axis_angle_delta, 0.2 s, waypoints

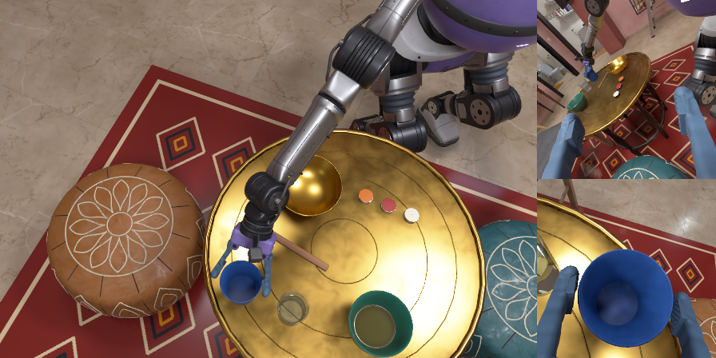R 427 -824 592, 54 -46 -70, -65 -76 0, 100. L 425 89 762, -36 -90 -24, -83 43 -35, 100. Camera 642 -883 1572, -39 18 -90, 35 94 4

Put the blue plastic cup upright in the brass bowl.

right position: 0.0 0.0 0.0; rotation: -0.94 0.32 -0.07 0.5; gripper: 8.6
left position: 0.0 0.0 0.0
